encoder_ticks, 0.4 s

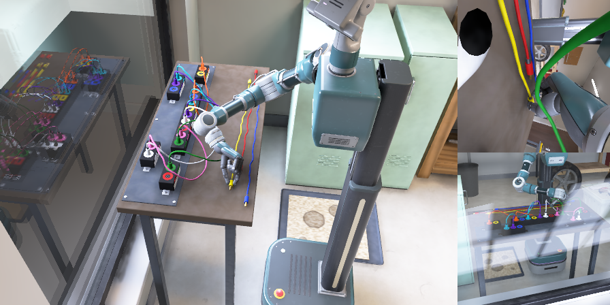R joints 39 30 -61 93 105 -88 -151, 354 49 14, -5 75 -66, -100 -7 0, 0, tips 15 38 124, 16 60 126, 7 44 64, -10 41 57, -22 41 52. Torso joints 741. Base. Camera 196 1061 1120, 12 -72 -69, -99 -16 0
2487,2390,1351,3109,3246,1050,332,0,15,38,124,16,60,126,7,44,64,-10,41,57,-22,41,52,741,0,0,2048

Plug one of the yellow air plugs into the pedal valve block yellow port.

2530,2439,1393,3281,3240,1102,602,0,17,51,119,19,44,120,7,45,63,-10,43,56,-22,42,51,741,0,0,2048
